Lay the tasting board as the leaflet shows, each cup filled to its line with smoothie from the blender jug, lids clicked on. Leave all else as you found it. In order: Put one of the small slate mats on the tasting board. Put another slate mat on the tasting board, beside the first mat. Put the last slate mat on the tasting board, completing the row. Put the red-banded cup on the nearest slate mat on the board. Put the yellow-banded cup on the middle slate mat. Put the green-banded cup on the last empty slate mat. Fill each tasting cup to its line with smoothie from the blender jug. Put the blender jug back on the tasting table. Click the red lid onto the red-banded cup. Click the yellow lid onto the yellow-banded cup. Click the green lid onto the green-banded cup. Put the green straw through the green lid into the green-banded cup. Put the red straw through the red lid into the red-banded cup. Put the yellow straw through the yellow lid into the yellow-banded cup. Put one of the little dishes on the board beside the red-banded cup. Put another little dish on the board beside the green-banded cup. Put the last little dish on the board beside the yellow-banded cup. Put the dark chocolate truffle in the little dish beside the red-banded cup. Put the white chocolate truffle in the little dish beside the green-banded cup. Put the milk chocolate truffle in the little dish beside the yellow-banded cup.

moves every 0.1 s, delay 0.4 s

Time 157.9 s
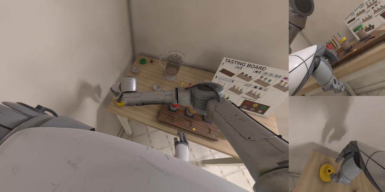C558 R459663349500600500420500560022t514524634i516578635m507547580r489544571e561591306 L553674281506582557491557419069t512492634i526407635m507407636r489457571e464642254 E521558

hold
hold
hold
hold
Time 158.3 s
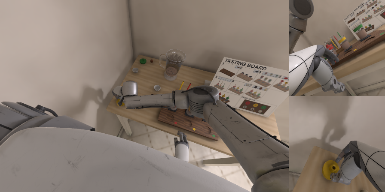C558 R459671349500600500420500560022t514524634i516578635m507547580r489544571e558594303 L553674281506582557491557419069t512492634i526407635m507407636r489457571e464642254 E521558

hold
R501500499
hold
R501500499
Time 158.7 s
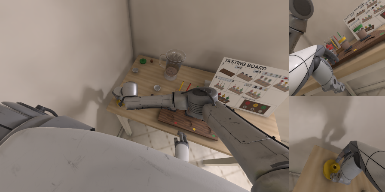C558 R459672349500600500420500560022t514524634i516578635m507547580r489544571e558595303 L553674281506582557491557419069t512492634i526407635m507407636r489457571e464642254 E521558

hold
hold
Rt500501500i500499500
Rt501504500i500496500
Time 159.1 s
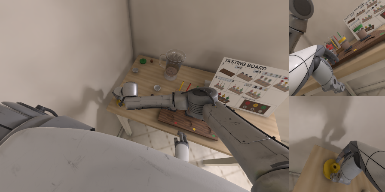C558 R460673349500600500420500560022t514524634i516578635m507547580r489544571e558595303 L553674281506582557491557419069t512492634i526407635m507407636r489457571e464642254 E521558

Rt501508500i500492500
Rt501510500i500490500
Rt502510500i501489500
Rt500499500i500499500
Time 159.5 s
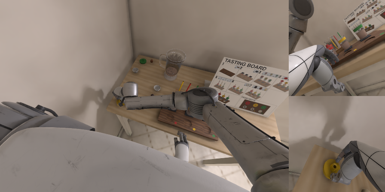C558 R460673349500600500420500560022t514524634i516578635m507547580r489544571e558595303 L553674281506582557491557419069t512492634i526407635m507407636r489457571e464642254 E521558

Rt500505498i501494498m500500499r500500499
Rt501513496i502487495m500500496r500500497
R500497499t502518494i503483494
R501486498t501517494m500500497r500500497
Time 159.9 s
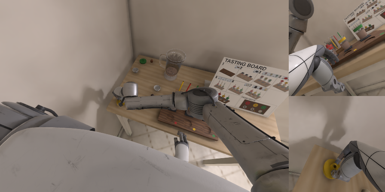C558 R460673349500600500420500560007t516534634i517568636m507547580r489544571e558595303 L553674281506582557491557419069t512492634i526407635m507407636r489457571e464642254 E521558

R503474498t501518494i502483494m500500497r500500497
R515467496t501517495m500500497r500500497
R530465494t501517495m500500497r500500497
R543469491500501500500t501517494m500500497r500501497e549479505
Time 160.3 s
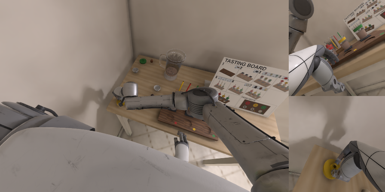C558 R460672349500600500420500560006t516535633i517566635m507547577r489544569e558595303 L553674281506582557491557419069t512492634i526407635m507407636r489457571e464642254 E521558

R550474490t501517494m500500497r500501497
R553479489t501517494m500500497r500501497
R553481488t501517494m500500497r500501498
R553482488t501517495m500501498r500501498
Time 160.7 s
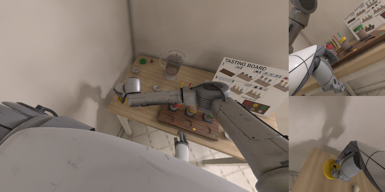C558 R466660348500600500420500560005t516535633i517566635m507547573r489544565e569589306 L553674281507582557491557419069t512492634i526407635m507407636r489457571e464642254 E521558

R553482489499501500500t501517495m500501498r500501499
R553482489t501517495e550475484
R552483489t501517494
R553483489499501499500t501517494
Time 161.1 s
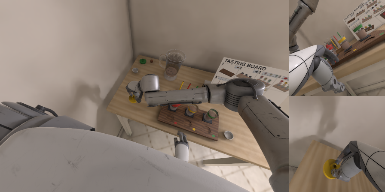C558 R487651344500600501420499560005t516535633i517566635m507547569r489545561e591583304 L553674281506582557491557419069t512492634i526407635m507407636r489457571e464642254 E521558

R553482489t501517494
R553482489t501517494
R553482489t501517494
R552482489499501500500t501517494
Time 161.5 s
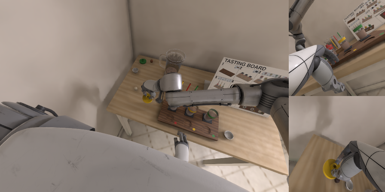C558 R510643340499600501421499561006t516535634i517566635m507548567r489546560e612574297 L553674281506582557491557418069t512492634i526407635m507407636r489457571e464642254 E521558

R552481490t501517494e533460468
R552482490499501499500t501517494
R553484489t501517494
R554489489t501517494
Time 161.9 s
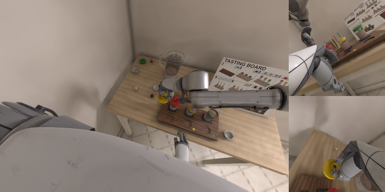C558 R532636336500600501422499562006t516535633i517566635m507548567r489546560e630563285 L553674281506582557491557419069t512492634i526407635m507407636r489457571e463642254 E521558

R553496489499501500500t501517494
R545511491t501517494
R535523493t501517494
R521528496t501517494
